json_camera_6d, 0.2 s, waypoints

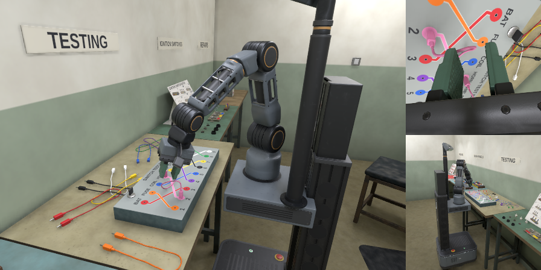R -107 117 771, -34 88 33, -89 -20 -40, 29. Base. Camera 532, 2 -94 -34
{"arm": {"position": [-0.107, 0.117, 0.771], "rotation": [0.288, 0.430, -0.856, -0.895, -0.197, -0.400], "gripper": 0.029}, "base": [0.000, 0.000, 0.000]}

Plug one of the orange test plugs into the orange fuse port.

{"arm": {"position": [-0.124, 0.120, 0.757], "rotation": [0.355, 0.534, -0.768, -0.842, -0.174, -0.511], "gripper": 0.029}, "base": [0.000, 0.000, 0.000]}
